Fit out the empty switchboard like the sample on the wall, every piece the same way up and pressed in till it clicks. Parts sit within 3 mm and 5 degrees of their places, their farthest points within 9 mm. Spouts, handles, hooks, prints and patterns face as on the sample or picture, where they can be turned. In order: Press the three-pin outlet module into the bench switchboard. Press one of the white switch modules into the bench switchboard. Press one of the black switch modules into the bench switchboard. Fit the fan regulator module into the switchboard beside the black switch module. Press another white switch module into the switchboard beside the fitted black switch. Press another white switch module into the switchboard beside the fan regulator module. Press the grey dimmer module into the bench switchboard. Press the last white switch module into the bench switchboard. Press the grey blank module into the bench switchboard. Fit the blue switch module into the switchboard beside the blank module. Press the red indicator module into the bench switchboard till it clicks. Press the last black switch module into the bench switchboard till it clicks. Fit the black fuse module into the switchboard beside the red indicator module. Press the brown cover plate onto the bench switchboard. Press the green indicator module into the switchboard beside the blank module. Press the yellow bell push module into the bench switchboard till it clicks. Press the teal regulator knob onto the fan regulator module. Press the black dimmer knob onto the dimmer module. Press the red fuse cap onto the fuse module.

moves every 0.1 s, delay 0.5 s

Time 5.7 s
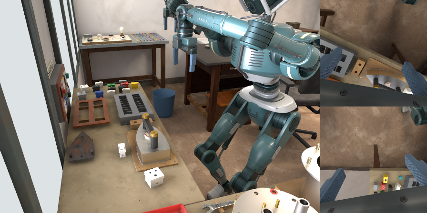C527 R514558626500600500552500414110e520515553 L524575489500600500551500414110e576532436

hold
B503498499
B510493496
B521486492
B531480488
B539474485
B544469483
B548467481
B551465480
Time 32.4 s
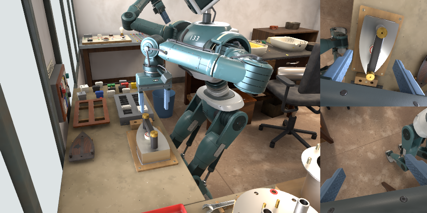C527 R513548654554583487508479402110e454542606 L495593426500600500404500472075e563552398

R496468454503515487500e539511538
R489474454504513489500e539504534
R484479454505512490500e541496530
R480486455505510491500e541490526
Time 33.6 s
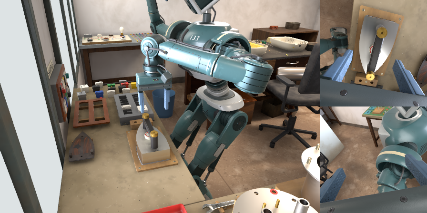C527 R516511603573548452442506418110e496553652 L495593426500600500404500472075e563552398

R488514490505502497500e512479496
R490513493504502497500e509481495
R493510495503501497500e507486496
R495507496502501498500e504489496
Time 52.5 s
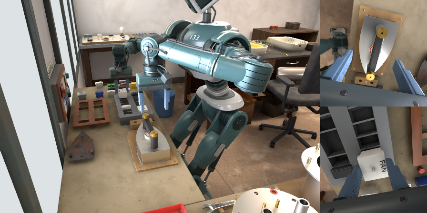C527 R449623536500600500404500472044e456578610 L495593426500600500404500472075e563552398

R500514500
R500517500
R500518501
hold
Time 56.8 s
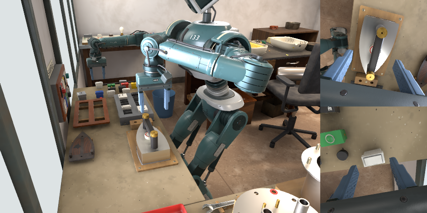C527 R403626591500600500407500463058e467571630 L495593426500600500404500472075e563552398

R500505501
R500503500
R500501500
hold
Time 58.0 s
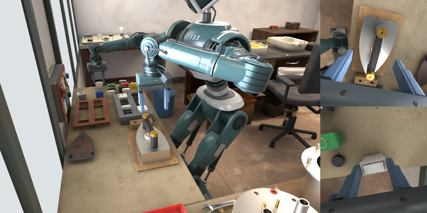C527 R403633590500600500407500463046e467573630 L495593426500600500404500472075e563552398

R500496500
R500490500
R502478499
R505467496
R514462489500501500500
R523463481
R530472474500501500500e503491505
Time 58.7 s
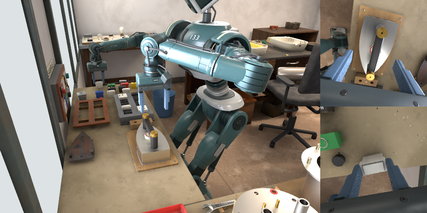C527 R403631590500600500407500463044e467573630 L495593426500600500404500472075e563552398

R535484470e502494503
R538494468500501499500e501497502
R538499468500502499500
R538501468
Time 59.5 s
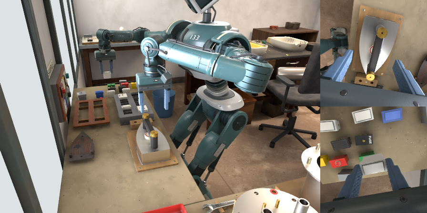C527 R421611576499600500406499465044e469567633 L495593426500600500404500472075e563552398

R537509468500501499500
R538510468499502499500
R537510469
R533509471500501500500
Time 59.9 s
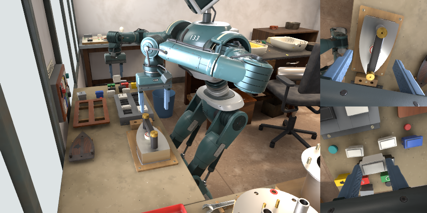C527 R440612561499600500405499468044e467568631 L495593426500600500404500472075e563552398

R528507476500501500500
R518505484
R509502492
R503501497
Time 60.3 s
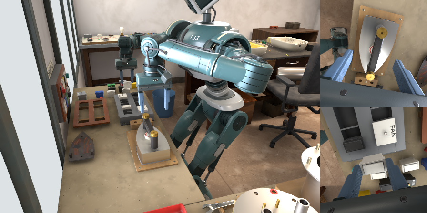C527 R456616547500600500405500470044e462573623 L495593426500600500404500472075e563552398

hold
R500500500
hold
hold
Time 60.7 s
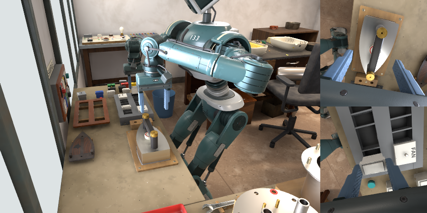C527 R467619538500600500404500471044e457577612 L495593426500600500404500472075e563552398

R499504500
R499508500
R500510501500501500500
R500510501
R500511500
R500511500
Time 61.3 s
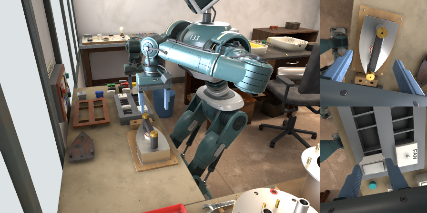C527 R467619538500600500404500471044e457578611 L495593426500600500404500472075e563552398

R499513500
R499515500
R500517500
R500517501
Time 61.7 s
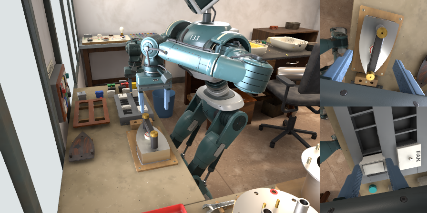C527 R467623538500600500404500472044e458579612 L495593426500600500404500472075e563552398

R499520501
R499518501
hold
R500517501
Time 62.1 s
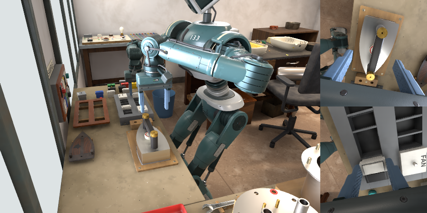C527 R467628538500600500404500472044e459581612 L495593426500600500404500472075e563552398

hold
hold
R500508501
R500501501501500499511
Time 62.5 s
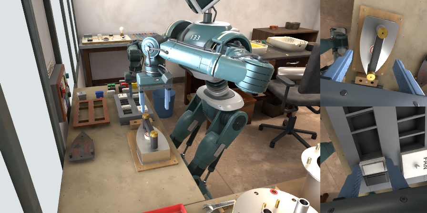C527 R467630538499600499404499472044e459582613 L495593426499600500404499472075e563552398

R500500501
hold
R500499500
hold
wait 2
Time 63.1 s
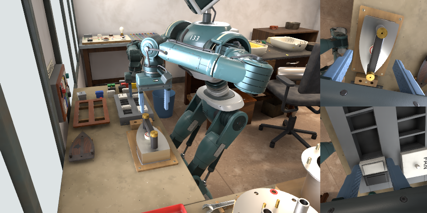C527 R467630538499600500404499472046e459582613 L495593426500600500404500472075e563552398

R500493500
R498487502500500500503
R493486511500501500500
R486488522500503500500
R479493535500504500500
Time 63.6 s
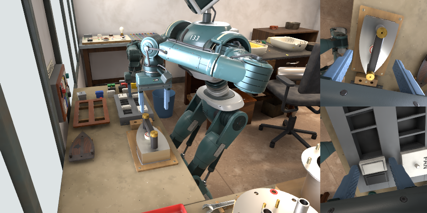C527 R467630538500600500404500472055e459582612 L495593426500600500404500472075e563552398

R474499542500504500500
R473503543500504500500
R474503540500504501500
R483503527500503500500
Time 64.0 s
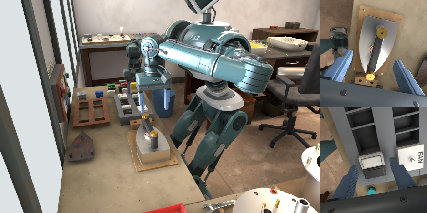C527 R465625540500600500404500472058e459580614 L495593426500600500404500472075e563552398

R491502514500502500500
R496501505
hold
hold
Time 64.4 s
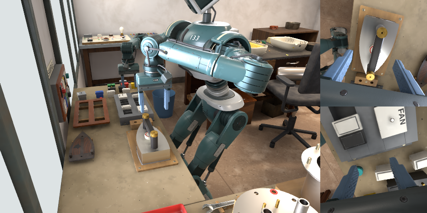C527 R455624556500600500402500478058e468574631 L495593426500600500404500472075e563552398

hold
hold
hold
R501500499
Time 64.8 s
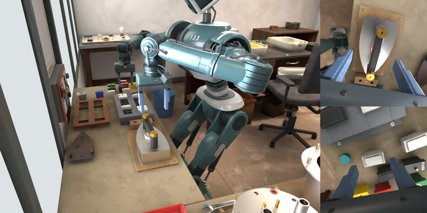C527 R450625564500600500402500481058e473571636 L495593426500600500404500472075e563552398

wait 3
R500504500
R500508500
R500511501
R499512501
R499512500
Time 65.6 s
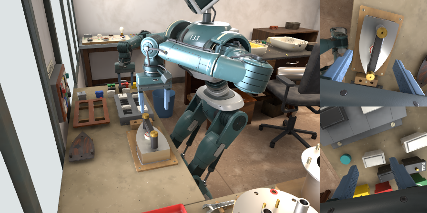C527 R450625564500600500402500481058e473571636 L495593426500600500404500472075e563552398

R500510500e499499498
R500507500500499500500
R500503500
hold
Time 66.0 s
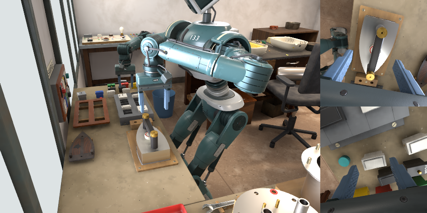C527 R450628564500600500402500481058e473572636 L495593426500600500404500472075e563552398

hold
R500500500500500500478
hold
hold
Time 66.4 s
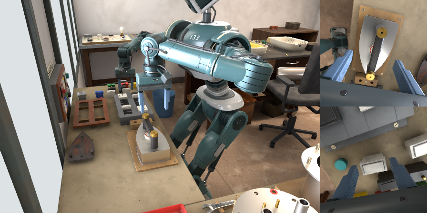C527 R450632564500600500402500481058e473572636 L495593426500600500404500472075e563552398

hold
hold
hold
hold
hold
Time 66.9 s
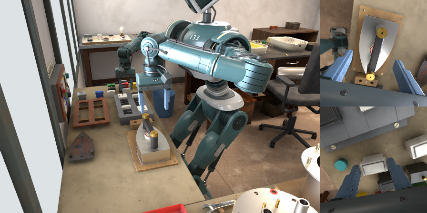C527 R450632564500600500402500481045e473572636 L495593426500600500404500472075e563552398

R500497497
R500491493
R501480482500499500500
R502470471500498500500
R502467462500497500500
R502470456500496500500
R502483454500496500500
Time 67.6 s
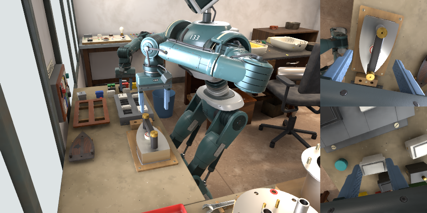C527 R450632564500600500402500481044e473573636 L495593426500600500404500472075e563552398

R502495454500497500500
R501503460500497500500
R501507466
R501506478500498500500
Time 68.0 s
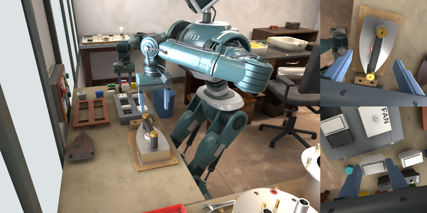C527 R450620552500600500402500478044e464573626 L495593426500600500404500472075e563552398

R501504489
hold
R500500499
hold
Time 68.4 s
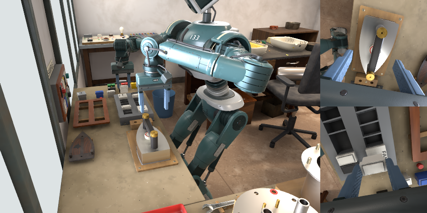C527 R452617533500600500404500473044e455576607 L495593426500600500404500472075e563552398

hold
hold
hold
R500500501
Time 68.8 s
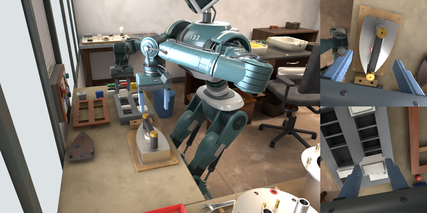C527 R452618527500600501404500471044e453577601 L495593426500600500404500472075e563552398

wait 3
R499504500
R499508500500501500500
R499511500
R500512500
R500512501
R500512500
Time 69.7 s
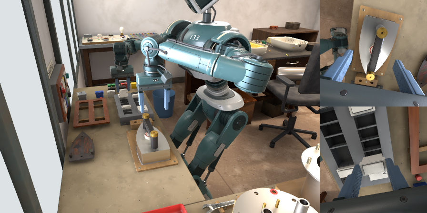C527 R452618527500600500404500471044e453577601 L495593426500600500404500472075e563552398

R500513500
R500516501500500500500
R499517501
R499517501
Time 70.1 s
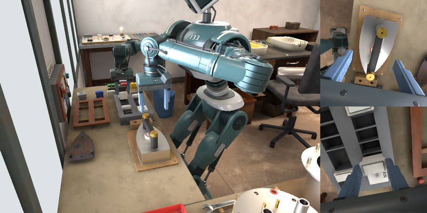C527 R452623527500600500404500472044e454579601 L495593426500600500404500472075e563552398

R500519501
R500517501
R500516501
hold
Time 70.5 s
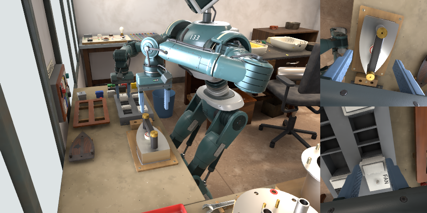C527 R452628527500600500404500472044e455581602 L495593426500600500404500472075e563552398

hold
R500508501
R500501501501500500511
R500500501
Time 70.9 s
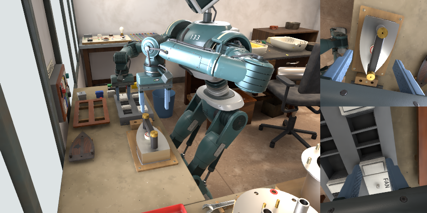C527 R452630527500600500404500472044e455582602 L495593426499600500404499472075e563552398

R500499501
R500499500500500500500
R500499500
hold
hold
